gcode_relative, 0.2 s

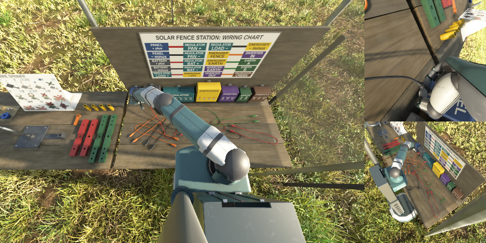R 584 519 55, 42 -25 -87, 5 97 -26, 2, tips 18 34 106, 20 56 108, 6 45 63. Base. Head 0 64. Camera 2 173 899, 44 0 -90, 0 -100 0

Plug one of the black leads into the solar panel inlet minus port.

G91 G1 X3.8 Y0.3 Z0.1 A0.2 B-0.2 C-0.5 S0.0
